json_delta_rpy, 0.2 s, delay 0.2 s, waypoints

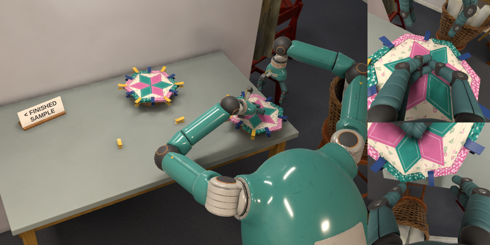R 561 -273 904, 1 0 -100, 97 24 1, 91, tips 0 -55 146, 12 54 147, -12 53 147. L 521 -180 885, 28 -78 -56, -90 -41 12, 0, tips 0 8 144, 12 -2 146, -12 1 141. Base. Camera -693 833 2182, 65 -36 -67, -45 -89 5

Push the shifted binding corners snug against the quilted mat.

{"right": {"position": {"x": -1.8, "y": 8.5, "z": -2.6}, "rotation": {"roll": -0.3, "pitch": 0.3, "yaw": 5.8}, "grip": 0.73, "thumb": {"thumb_x": 0.0, "thumb_y": -0.3, "thumb_z": 0.0}, "index": {"index_x": 0.0, "index_y": 0.4, "index_z": 0.0}, "middle": {"middle_x": 0.0, "middle_y": 0.4, "middle_z": 0.0}}, "left": {"position": {"x": 0.2, "y": 0.5, "z": -13.9}, "rotation": {"roll": 1.2, "pitch": 0.3, "yaw": -0.2}, "thumb": {"thumb_x": 0.0, "thumb_y": -1.4, "thumb_z": -0.5}, "index": {"index_x": 0.0, "index_y": 0.5, "index_z": -0.2}, "middle": {"middle_x": 0.0, "middle_y": -7.5, "middle_z": 5.1}}, "base": {"forward": 0.2, "left": 0.0, "turn_left": 0.0}}
